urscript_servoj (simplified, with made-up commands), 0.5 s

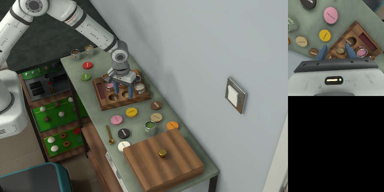R joints 12 38 102 0 40 -55, 590 -111 83, 0 0 -100, -68 73 0, 58. Torso joints 544. Base. Camera 319 -1281 1186, 22 70 -68, 94 -33 -4
servoj([0.2065, 0.6606, 1.7875, 0.0000, 0.6906, -0.9532])
rq_move(119)
set_torso([0.544])
set_base([0.000, 0.000, 0.0000])

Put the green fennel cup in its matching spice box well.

servoj([0.3951, 0.8057, 1.4887, -0.0072, 0.8391, -1.1372])
